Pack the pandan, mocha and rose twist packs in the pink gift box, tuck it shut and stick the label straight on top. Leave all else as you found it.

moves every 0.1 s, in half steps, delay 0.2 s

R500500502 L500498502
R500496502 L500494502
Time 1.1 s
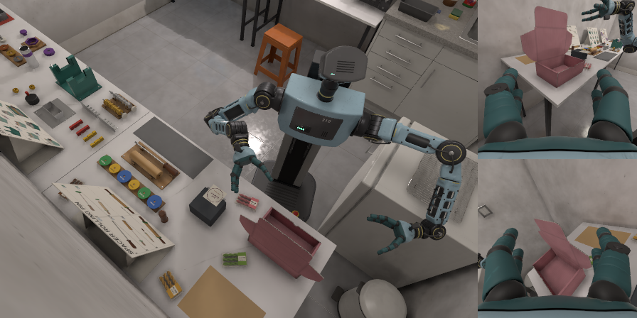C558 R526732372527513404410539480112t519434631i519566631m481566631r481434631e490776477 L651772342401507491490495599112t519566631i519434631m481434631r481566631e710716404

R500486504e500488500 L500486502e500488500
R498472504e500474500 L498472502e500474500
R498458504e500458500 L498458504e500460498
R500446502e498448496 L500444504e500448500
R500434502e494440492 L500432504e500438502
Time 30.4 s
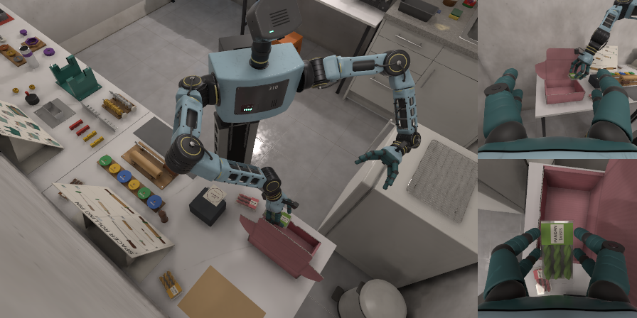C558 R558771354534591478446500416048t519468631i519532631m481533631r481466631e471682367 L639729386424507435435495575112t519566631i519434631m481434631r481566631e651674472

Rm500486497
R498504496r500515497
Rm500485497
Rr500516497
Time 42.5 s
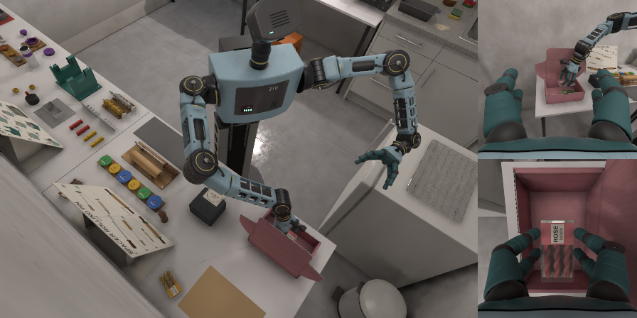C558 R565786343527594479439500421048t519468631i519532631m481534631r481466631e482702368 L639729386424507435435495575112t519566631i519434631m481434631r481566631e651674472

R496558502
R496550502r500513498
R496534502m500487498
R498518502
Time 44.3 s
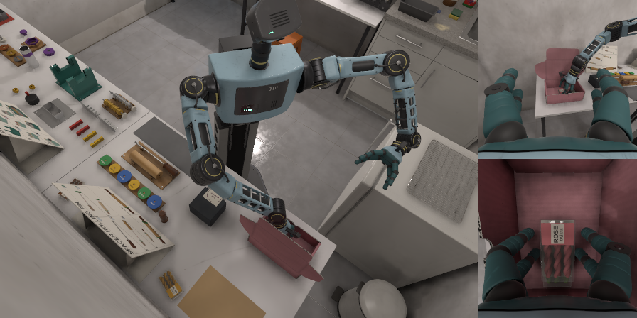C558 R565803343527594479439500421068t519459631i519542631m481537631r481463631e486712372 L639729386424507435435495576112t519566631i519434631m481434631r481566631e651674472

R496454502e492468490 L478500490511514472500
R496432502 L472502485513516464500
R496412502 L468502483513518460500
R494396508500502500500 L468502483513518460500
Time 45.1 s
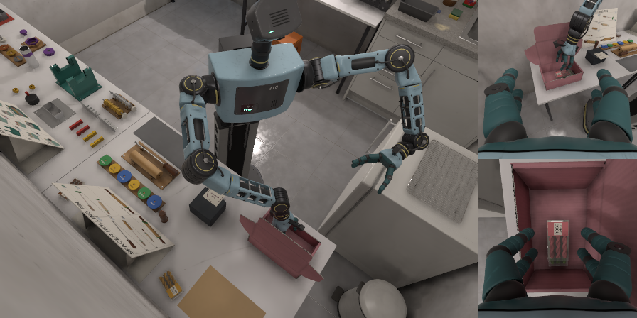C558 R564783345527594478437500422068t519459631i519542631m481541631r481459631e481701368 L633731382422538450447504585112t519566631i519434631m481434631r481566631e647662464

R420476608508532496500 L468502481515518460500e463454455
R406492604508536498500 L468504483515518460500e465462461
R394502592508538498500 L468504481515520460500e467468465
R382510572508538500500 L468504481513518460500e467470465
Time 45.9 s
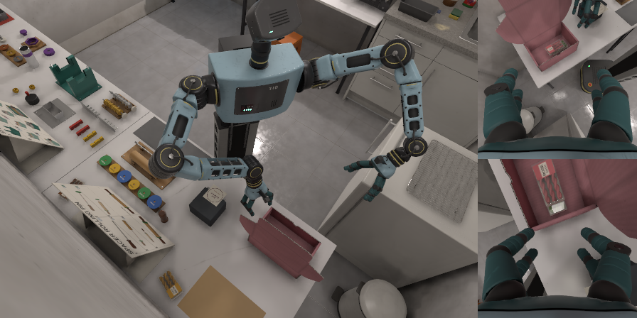C558 R535778371522594476415507449068t519459631i519542631m481541631r481459631e456696368 L624734376439575474469508595112t519566631i519434631m481434631r481566631e637649451

R360512483502524504500
R363508473502522504500
R363502467500518506500e386496592
R363498463500516506500e390498604
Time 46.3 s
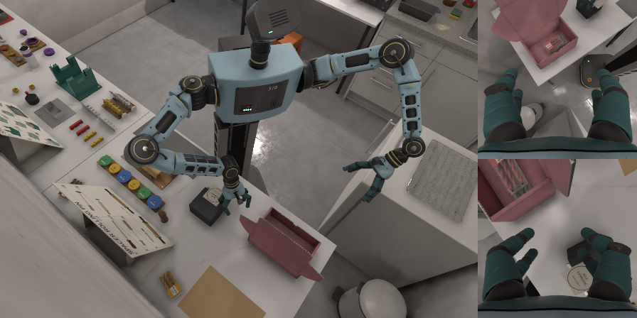C558 R512780370518595475408507462068t519459631i519542631m481541631r481459631e436695376 L623734376442577476471508595112t519566631i519434631m481434631r481566631e635647449

R363492459498514506500e404494608
R365488457498512506500
R367482455496512506500
R369478455496510506500 L500500502
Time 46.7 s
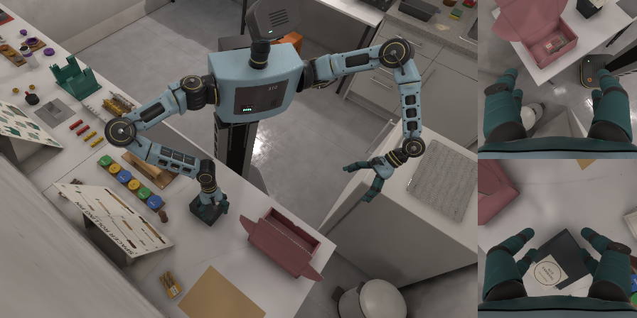C558 R490780363513595473405505470068t519459631i519542631m481541631r481459631e418694392 L623734376442577476470508595112t519566631i519434631m481434631r481566631e635647449

R369476453496510504500
R369472455498508504500
R385474460498508504500
R423480474
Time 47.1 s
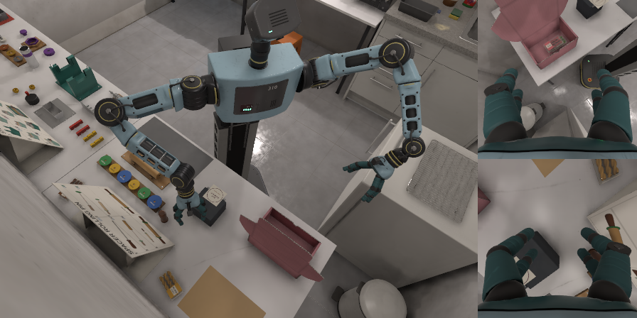C558 R472777356510595471403503475068t519459631i519542631m481541631r481459631e407693410 L623734376442577476470508595112t519566631i519434631m481434631r481566631e635647449

hold
hold
hold
hold
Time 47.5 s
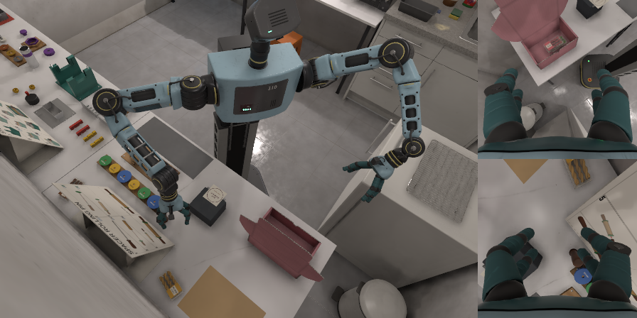C558 R457773351508595470402501478068t519459631i519542631m481541631r481459631e404692419 L623734376442577476470508595112t519566631i519434631m481434631r481566631e635647449

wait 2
L500498504
R502500502 L500498506
hold
L500498504
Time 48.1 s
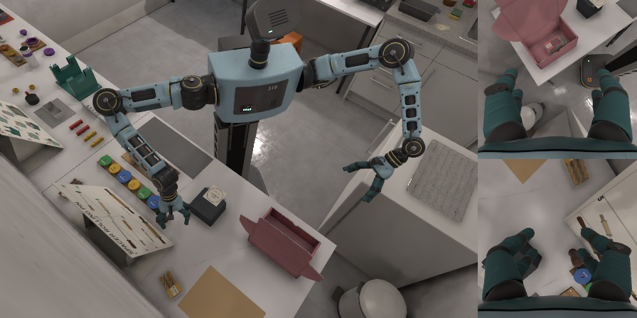C558 R456773350507595470402501478068t519459631i519542631m481541631r481459631e404692420 L623734376442578476470508595112t519566631i519434631m481434631r481566631e635647449

hold
hold
B498498497
B492492487
B482482472
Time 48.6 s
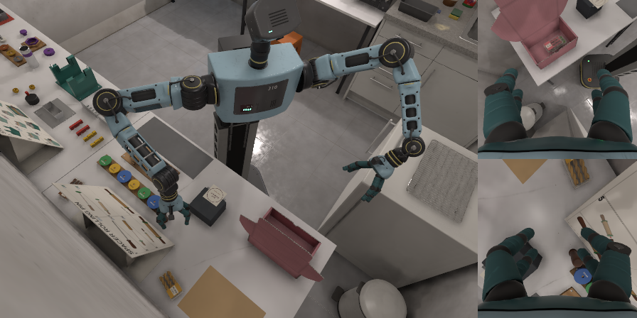C558 R457773350507595470402501478068t519459631i519542631m481541631r481459631e404692419 L623733376442577476470508595112t519566631i519434631m481434631r481566631e635647449

R492500506498500500500 B471473457
R486500508 B463466445
B459462438
B458462437
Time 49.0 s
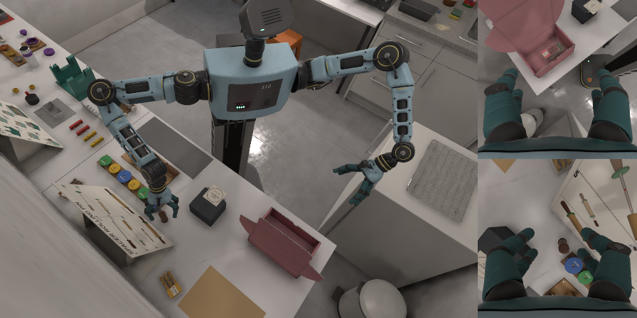C558 R440773360504595470401500486068t519459631i519542631m481541631r481459631e392692435 L608734373439577481478507597112t519566631i519434631m481434631r481566631e624647446

B461465441
B467470450
B476477462
B486487478
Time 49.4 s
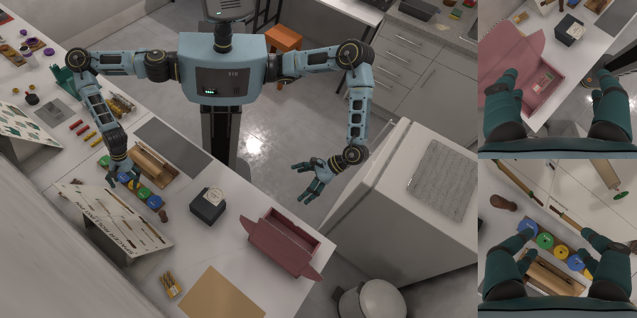C558 R398774392499595469400501505068t519459631i519542631m481541631r481459631e367692472 L566733373438578492497508600112t519566631i519434631m481434631r481566631e598647440

hold
hold
hold
hold
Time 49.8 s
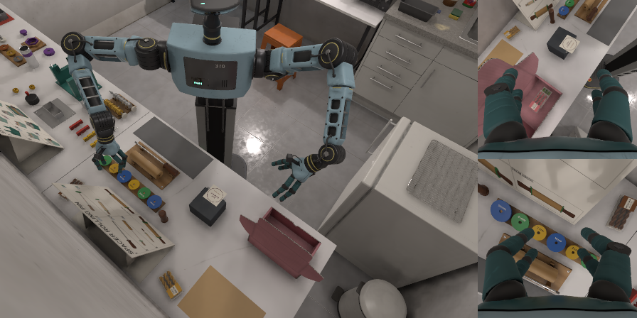C558 R385773407497595469401501512068t519459631i519542631m481541631r481459631e360692488 L550733375437578497504508600112t519566631i519434631m481434631r481566631e587648439

hold
hold
hold
hold
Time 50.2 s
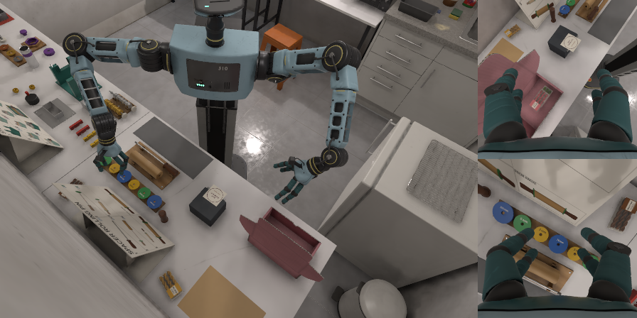C558 R386773406496595469401500512068t519459631i519542631m481541631r481459631e360692488 L552734374437577497504507600112t519566631i519434631m481434631r481566631e587647440

hold
R458506501498510500500t500495500i500504500m500505500r500495500
R414512504496522498500
R378518505496530498500
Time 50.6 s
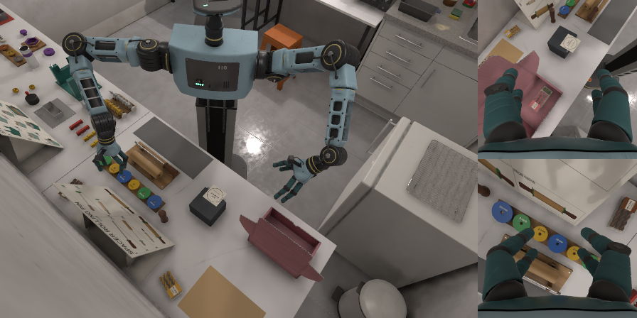C558 R386773406496595469401500512068t519459631i519542631m481541631r481459631e360692488 L551733374437578497504508600112t519566631i519434631m481434631r481566631e587647439

R366520505496534498500
R362520501498534498500
R362520497500536500500
R366522487502534500500
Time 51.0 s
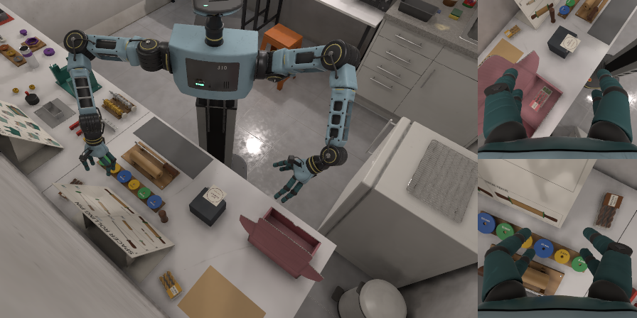C558 R373776406494595468403502523075t519454631i519545631m481545631r481455631e360692492 L552733375437577497504508600112t519566631i519434631m481434631r481566631e587647440

R368526475504532502500
R373530461506528502500
R383532456506524504500
R417524464504516504500
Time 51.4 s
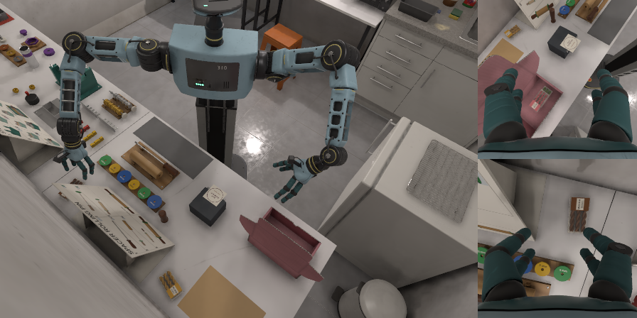C558 R348780404489595471410503543076t519454631i519546631m481546631r481455631e360692487 L552733374437577497504508600112t519566631i519434631m481434631r481566631e587647439

hold
hold
R498498500
hold
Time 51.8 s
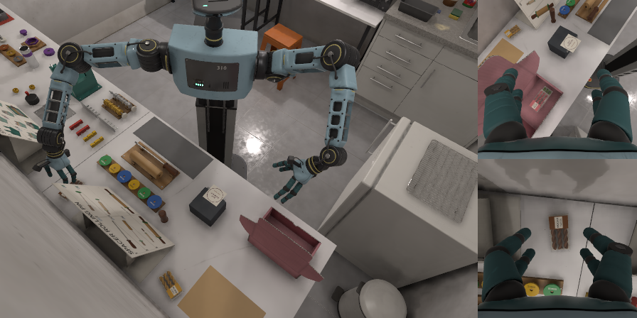C558 R332785398486596475415501553076t519454631i519546631m481546631r481454631e360693475 L551734374437578497504508600112t519566631i519434631m481434631r481566631e587647440

hold
R498530496500496500500
R496558494500494500500
R496580492500492502500
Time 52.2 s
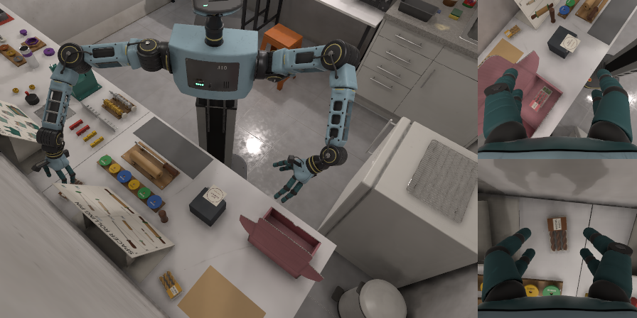C558 R332785398485596475415500553076t519454631i519546631m481546631r481454631e360693475 L552733375437577497504508600112t519566631i519434631m481434631r481566631e587647440

R496584492500492502500
R496578492500492502500
R496568494
R498556494
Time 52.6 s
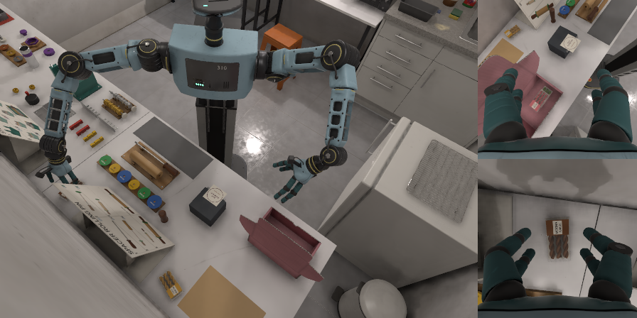C558 R331796396486596475413500550076t519454631i519546631m481546631r481454631e361696467 L551733374437578497504508600112t519566631i519434631m481434631r481566631e587647440

R498548496
R500532498
hold
hold
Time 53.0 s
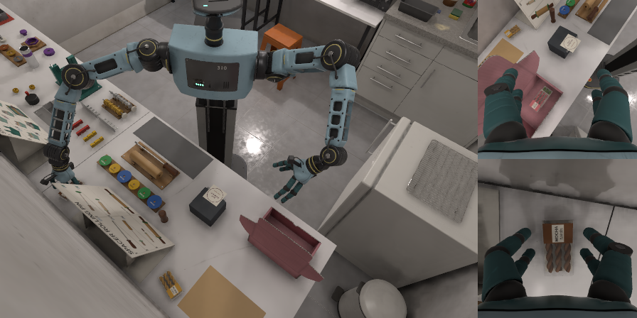C558 R330806395486596475412500548076t519454631i519546631m481546631r481454631e364702460 L551733374437578497504508600112t519566631i519434631m481434631r481566631e587647440

hold
hold
hold
hold
hold
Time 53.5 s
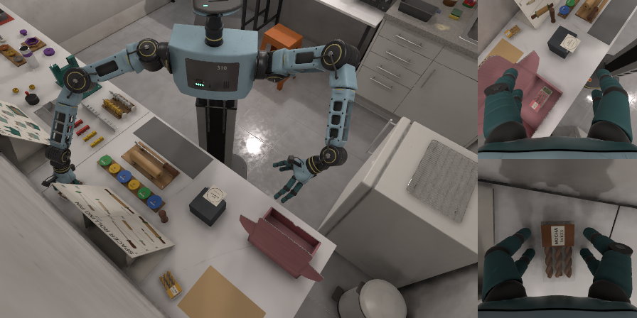C558 R330808394486596475412499548076t519454631i519546631m481546631r481454631e365704458 L551733374437578497504508600112t519566631i519434631m481434631r481566631e587647440

R502496500
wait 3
Rt500506500i500494500m500493500r500507500
Rt500512500i500488500m500487500r500513500
Rt500512500i500488500
Rt500512500i500488500m500488500r500512500
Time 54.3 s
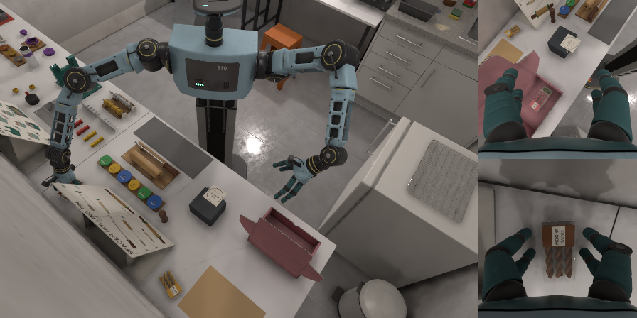C558 R330808394486596475412499548070t519457631i519543631m481543631r481457631e365703458 L551733374437578497504508600112t519566631i519434631m481434631r481566631e587647440

Rt500511500i500488500m500489500r500511500
Rt500502499i500496499m500495499r500505499
Rt500505498i500491498m500486497r500513497
R500500502t500509497i500484496m500479495r500520495
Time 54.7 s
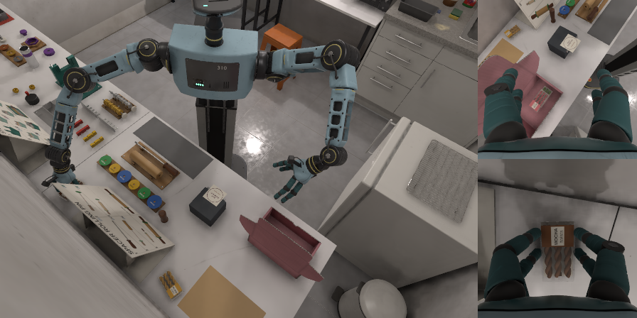C558 R330808394486596475412499548045t519470632i519531631m481535631r481467631e365703458 L552733374437578497504508600112t519566631i519434631m481434631r481566631e587647440

R500496502
R502476502
R504450504
R506418510
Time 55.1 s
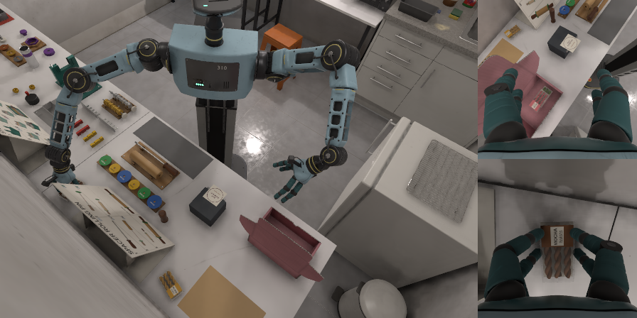C558 R330808394486596474412499548037t519473629i519526630m481534631r481467631e365703458 L552733374437578497504508600112t519566631i519434631m481434631r481566631e587647440

R510396516
R520384522498498498500
R533386529498492498500
R563406535498484498500
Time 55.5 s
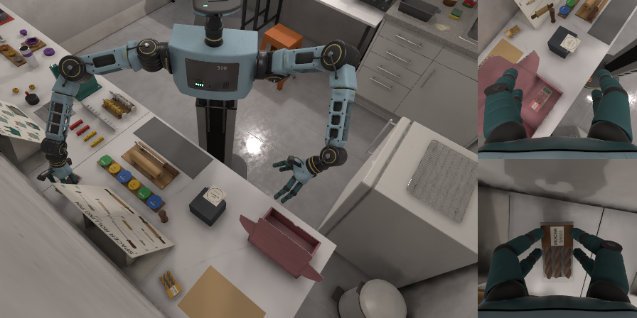C558 R331795396485596474412499548036t519473629i519526630m481534631r481467631e362697465 L551733374437578497504508600112t519566631i519434631m481434631r481566631e587647440

R591430542498476496500
R613450540498468496500e504492586
R625460535496464496500e508502572
R633466527496462496500
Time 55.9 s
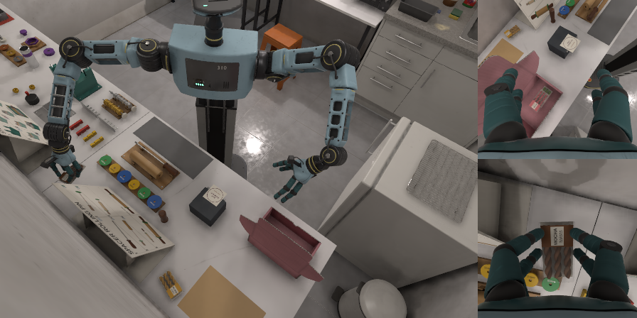C558 R341781401489595472408501540036t519473629i519526630m481534631r481467631e360692481 L551733374437578497504508600112t519566631i519434631m481434631r481566631e587647440

R638470519496460496500
R640474511498460496500
R640474505498460496500
R640476499498460496500
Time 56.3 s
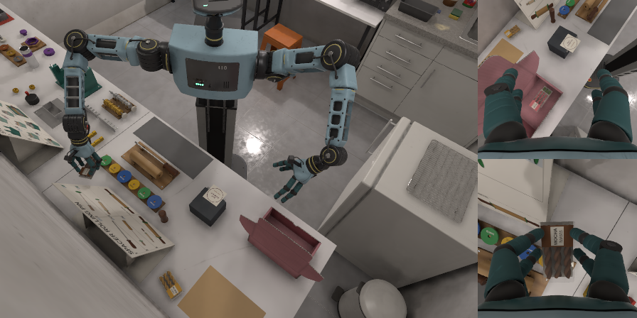C558 R362775405496595468402502519037t519473629i519526630m481534631r481467631e360692492 L552733375437578497504508600112t519566631i519434631m481434631r481566631e587647439

R640480495498460496500
R640482491498460498500
R640484487498458498500
R640486487498458498500
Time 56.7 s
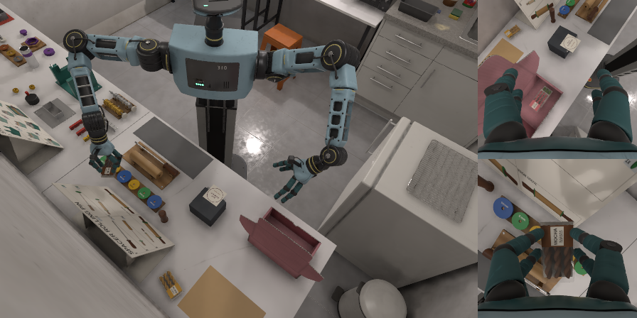C558 R385772405504594467400503497037t519473629i519526630m481534631r481467631e360691491 L552733374437578497504508600112t519566631i519434631m481434631r481566631e587647439

R638488485498458498500
R638490485498458500500
R638492485498458500500e508504392
R638494487498458502500e516502386
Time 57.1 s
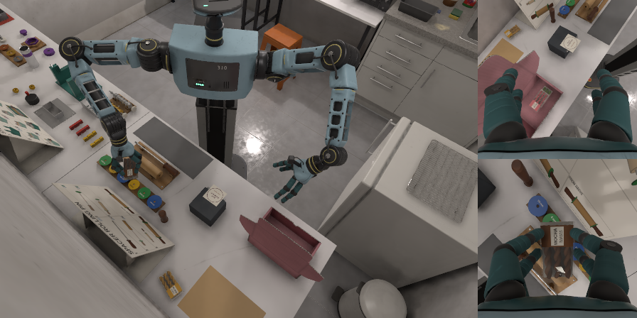C558 R407770402512594468403503474037t519473629i519526630m481533631r481467631e360692481 L552733374437578497504508600112t519566631i519434631m481434631r481566631e587647440

R638496489498456502500e529502379
R638498491498456502500e539498375
R632498495500456502500e547500381
R594500498500468500500
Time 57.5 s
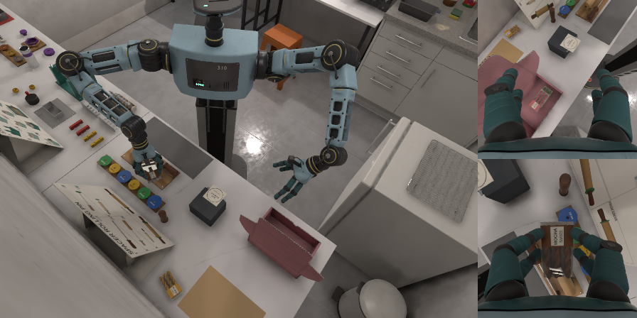C558 R427769400517594471411502455037t519473629i519526630m481533631r481467631e362693462 L552734374437578497504508600112t519566631i519434631m481434631r481566631e587647440

R552498501
R520498502
hold
hold
